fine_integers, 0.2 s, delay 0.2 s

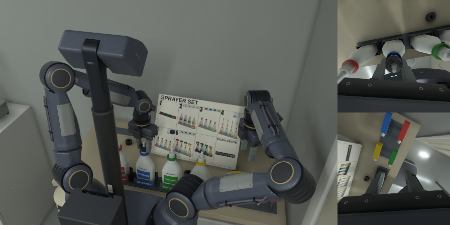R 299 -379 1138, 0 0 -100, -89 -46 0, 52. L 323 30 1057, 0 0 -100, -27 -96 0, 34. Base. Camera -577 -304 1891, 80 20 -57, 24 -97 -1
29890,-37851,113768,-26842,16277,-7,5214,32290,3045,105727,-31101,4349,37,3384,0,0,0

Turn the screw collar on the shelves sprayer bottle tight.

29895,-37852,113764,-26849,16282,-6,5214,32277,3026,105665,-25794,17993,69,0,9,7,1
